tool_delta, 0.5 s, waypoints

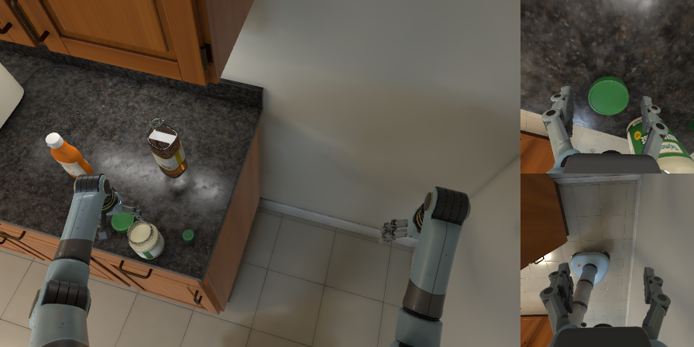R 367 939 304, 0 100 0, 96 0 -28, 104. L -424 1110 433, 0 100 2, 100 -1 8, 100. Camera 2039, 0 88 47, 100 0 0

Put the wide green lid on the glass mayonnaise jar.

R500500500 L500500515500500499500
